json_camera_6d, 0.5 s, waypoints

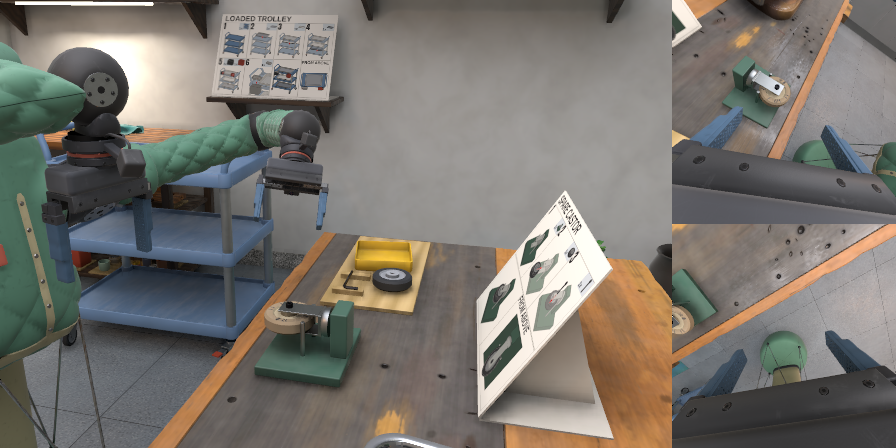R -288 40 734, -2 95 31, -49 26 -83, 110. L -92 -11 1126, -8 88 -46, -99 -13 -9, 110. Camera 557, 1 -95 -31
{"right": {"position": [-0.288, 0.040, 0.734], "rotation": [0.872, 0.166, -0.461, -0.490, 0.263, -0.831], "gripper": 0.110}, "left": {"position": [-0.092, -0.011, 1.126], "rotation": [0.141, -0.449, -0.883, -0.987, -0.133, -0.090], "gripper": 0.110}}

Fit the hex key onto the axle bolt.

{"right": {"position": [-0.288, 0.040, 0.734], "rotation": [0.872, 0.165, -0.462, -0.490, 0.263, -0.831], "gripper": 0.110}, "left": {"position": [-0.037, 0.013, 1.216], "rotation": [-0.188, -0.023, -0.982, -0.950, 0.258, 0.175], "gripper": 0.110}}
